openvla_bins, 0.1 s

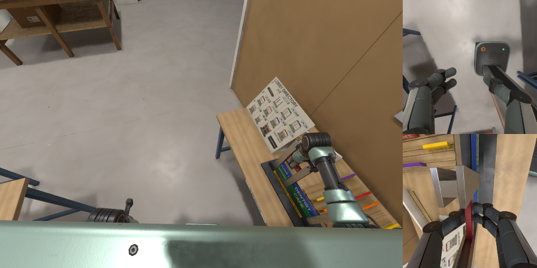R 464 145 784, 18 50 85, -94 35 -1, 8, tips 0 -13 146, 12 12 146, -12 11 146. L -250 359 603, -3 55 83, 100 7 -1, 49, tips 0 34 146, 12 -32 146, -12 -32 146. Base. Camera 942, 0 -55 -83

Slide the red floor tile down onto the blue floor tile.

128 134 137 130 133 125 0 128 128 128 128 128 128 128 128 128 128 128 128 128 128 128 100 128 128 128 128 128 128 128 128 128 128 128 128
